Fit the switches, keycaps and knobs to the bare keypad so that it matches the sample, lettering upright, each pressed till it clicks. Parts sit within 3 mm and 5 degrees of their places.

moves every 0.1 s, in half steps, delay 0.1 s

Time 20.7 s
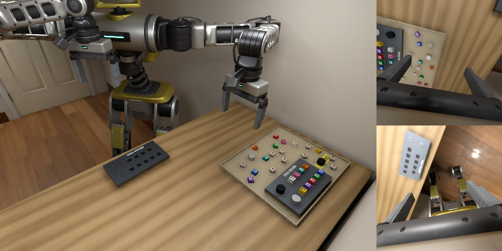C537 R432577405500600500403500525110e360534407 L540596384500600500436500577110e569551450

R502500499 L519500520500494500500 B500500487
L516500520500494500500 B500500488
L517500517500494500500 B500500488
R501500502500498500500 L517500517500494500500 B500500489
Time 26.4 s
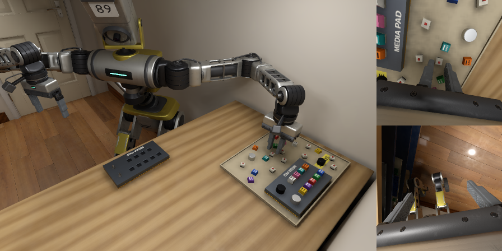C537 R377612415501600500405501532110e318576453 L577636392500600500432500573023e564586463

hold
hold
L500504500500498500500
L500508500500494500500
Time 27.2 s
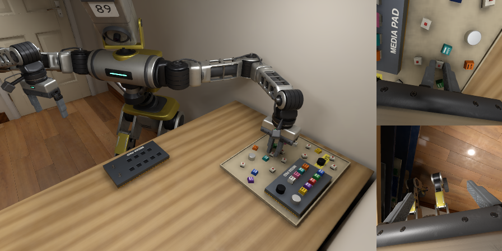C537 R377612415500600500405500532110e318576452 L577640391500600500430500571016e564586462

hold
L500502500500502500492
L500502500500502500492
L500502500500500500493
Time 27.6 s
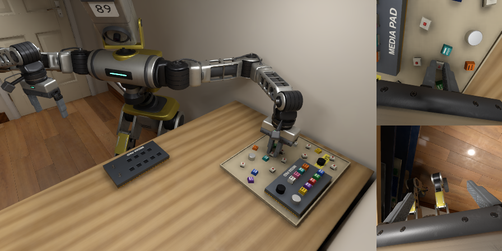C537 R377612415500600500405500532110e318576452 L577640391500600500430500572015e564586462

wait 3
L499498498
L496482498
L486466499
L457468494e500500497
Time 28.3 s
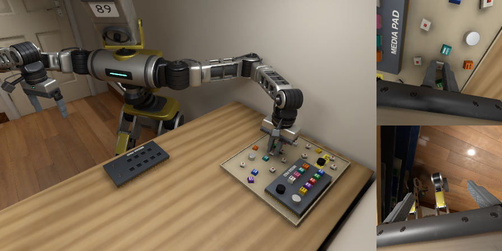C537 R377612415500600500405500532110e318576452 L574635391500600500430500572015e564585462

L425478487e502504490
L397488481502502499500e505500481
L378496481e507502471
L371500482501502502500
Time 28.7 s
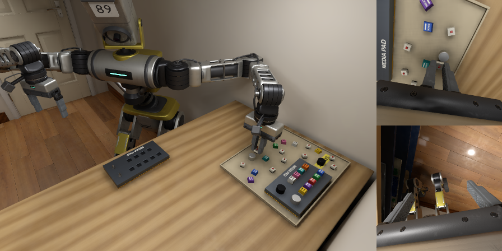C537 R377612415500600500405500532110e318576452 L554633388501600500431501572015e565586458

L370500483500502503500
L369502488500502503500
L371502494501502502500e504506419
L369500501501502502500
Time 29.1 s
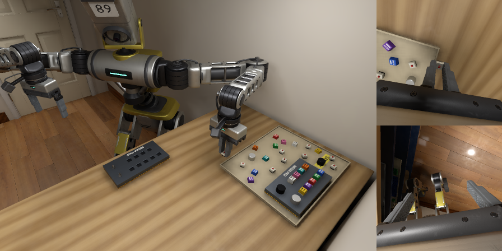C537 R377612415500600500405500532110e318576452 L525633385501600500432500574015e566586443

R500500500 L369500507500504503500
L369500514
L370500518501502502500
L373502519
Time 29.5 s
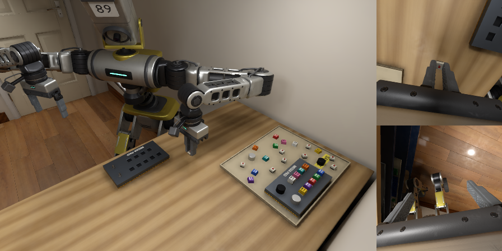C537 R377612415500600500405500532110e318576452 L496633388501600500434500575015e561587417

L382502517501502502500
L408500514e433502400
L441500510
L470500504498500501500
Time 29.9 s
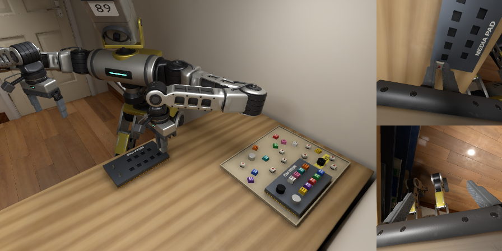C537 R377612415500600500405500532110e318576452 L476633391500600501435500576015e547588395

hold
hold
hold
hold
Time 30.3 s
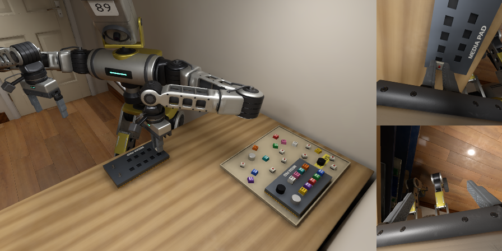C537 R377612415500600500405500532110e318576452 L475633391500600500435500576015e546588394

L502508499
L502516499
L502520499
L500518500
L500514500
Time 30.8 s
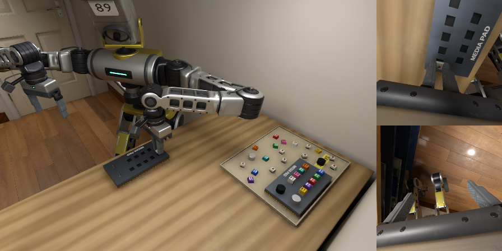C537 R377612415500600500405500532110e318576452 L475637391500600500435500576015e547589394

L500510500
L500510500
L500514500
L500518500503500500500
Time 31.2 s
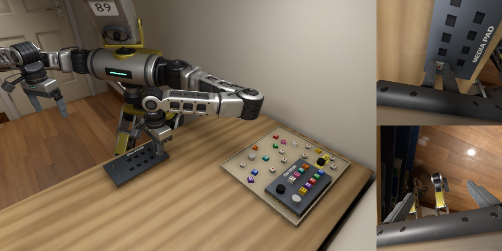C537 R377612416500600500405500532110e318576452 L475638391500600500435500576015e547590394

L500520500
L500520500
hold
hold
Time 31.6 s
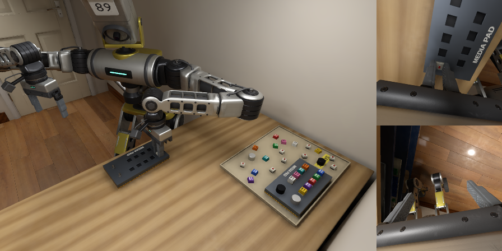C537 R377612416500600500405500532110e318576452 L475639391500600500435500576015e547590394

L500510500
L500502500502500499510
L500500500500500500507
hold
hold
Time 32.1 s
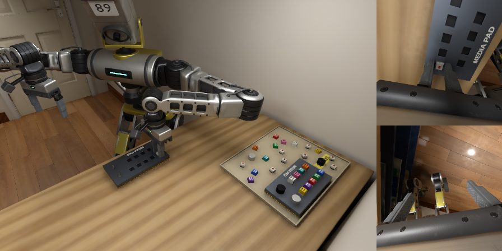C537 R377612415500600500405500532110e318576452 L475639391500600500435500576022e547590394

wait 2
L500496500
L506482501
L517470496500496500500
L548478492500490500500
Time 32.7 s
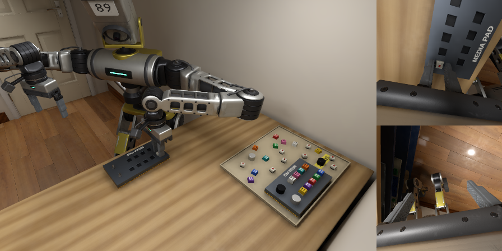C537 R377612415500600500405500532110e318576452 L476636391500600500434500575022e548588396

L579488487500486500500
L607496482500482500500
L623500479500478500500e562492633
L628500480502478499500e544498627
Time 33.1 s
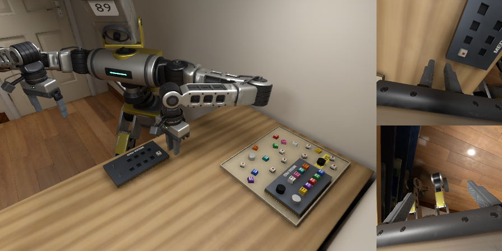C537 R377612415500600500405500532110e318576452 L495634387499600500426499567022e562586421

L627500478499478498500e527498615
L627500478499476498500e515496597
L628500480502476499500e507500575
L624500478500478497500
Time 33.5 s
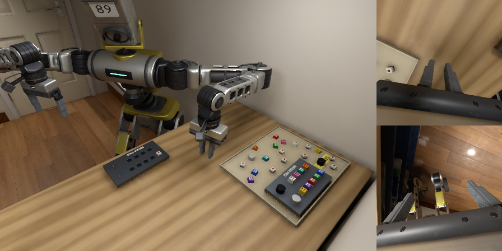C537 R377612415500600500405500532110e318576452 L524633383499600500415499552022e566586443

L616502480500480497500
L587504486499484498500
L554506490499490498500
L525510493
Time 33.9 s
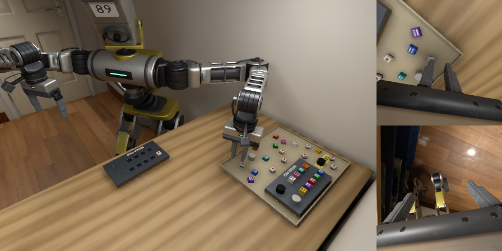C537 R377612415500600500405500532110e318576452 L546634379499600500408499540022e566585449

L507514496
hold
hold
hold
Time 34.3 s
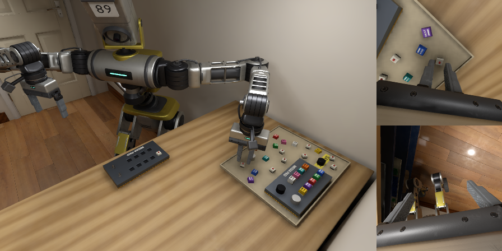C537 R377612415500600500405500532110e318576452 L548636379500600500408500540022e566585449

L499506498500498500500
L499512498
L499516498
L498518501500500500493
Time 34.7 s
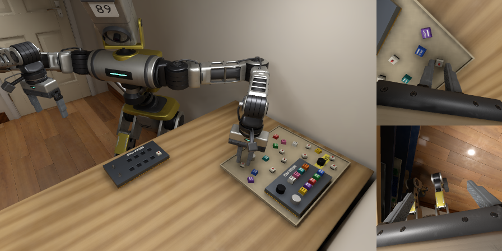C537 R377612415500600500405500532110e318576452 L547639379500600500408500539022e566584448

L500516500
L500510500
hold
L500502500500500500492
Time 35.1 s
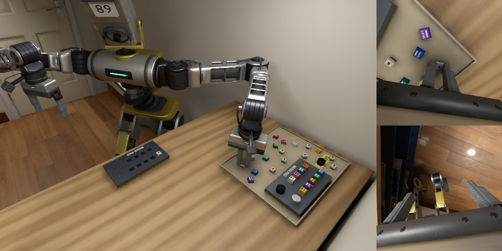C537 R377612415500600500405500532110e318576452 L547640379500600500408500539016e566584448

L500502500500500500492
L500502500500500500493
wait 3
L499498498
L496482501e500510497
L488466502500502500500e500510497
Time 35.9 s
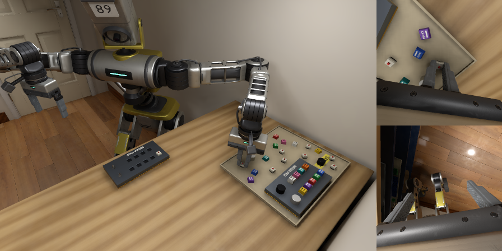C537 R377612415500600500405500532110e318576452 L547639379500600500408500539015e566585448

L458462503500508500500
L427470506500512500500
L398484508500516500500
L381496512501520502500
